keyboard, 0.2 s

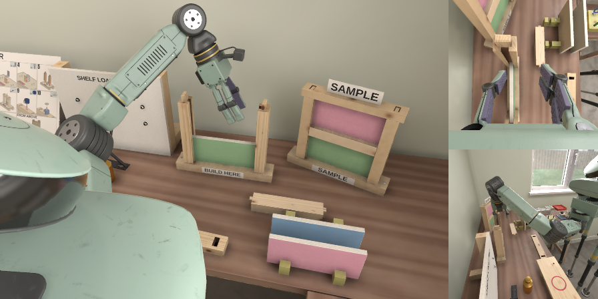R 26 461 768, 46 87 -16, -24 -5 -97, 64. Base. Camera 708, -1 61 79, 100 2 0

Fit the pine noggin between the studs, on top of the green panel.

> a5 f11 s31 k2 l2
